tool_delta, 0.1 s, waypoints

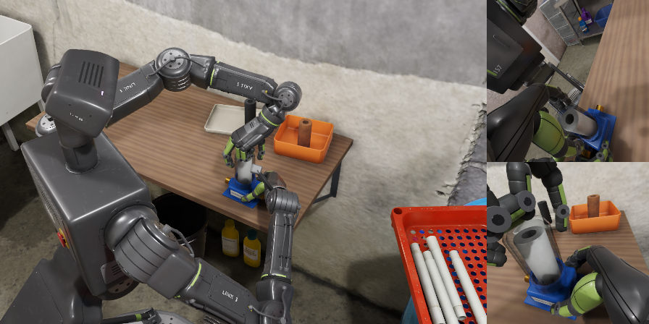R 18 1035 1039, -60 69 40, 54 -2 84, 63, tips 15 4 126, 24 83 126, 6 83 125, -10 43 56, -22 42 51. L -4 927 1049, -1 100 0, 96 1 27, 66, tips 15 -6 124, 23 -87 126, 6 -87 126, -10 -41 66, -21 -40 59. Base. Camera 1063, -1 67 74, 100 1 0

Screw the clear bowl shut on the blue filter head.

R499500502501500501486t502537496i498477496m498481495r500499500l501499501 L500500499500500448501t500500500i500500500m500500500r500500498l500500500 B500500500
